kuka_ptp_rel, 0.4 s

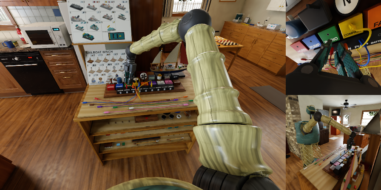R joints 124 29 24 73 -26 -66 -112, 872 -334 108, -13 24 -96, -88 -47 0, 19. Torso joints 621. Base. Head -29 39. Camera 125 -43 619, 67 -38 -64, -49 -87 0

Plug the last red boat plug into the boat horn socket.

PTP_REL {A1 3.14, A2 -1.33, A3 0.13, A4 -3.17, A5 2.52, A6 -6.91, A7 3.09}
